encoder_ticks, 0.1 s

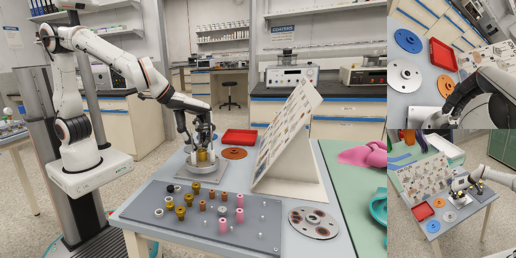R joints -9 4 110 32 52 -111, 588 200 75, 24 -2 -97, 27 96 5, 17, tips 21 48 177, 34 86 178, 9 85 178, -14 57 91, -30 54 82. Torso joints 378. Base. Camera 1050 -327 373, -64 70 -33, 75 65 -7
1949,2095,3303,2408,2645,786,17,21,48,177,34,86,178,9,85,178,-14,57,91,-30,54,82,378,0,0,2048

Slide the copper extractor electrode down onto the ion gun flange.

1949,2094,3301,2406,2647,788,17,21,48,177,34,86,178,9,85,178,-14,57,93,-30,55,83,378,0,0,2048
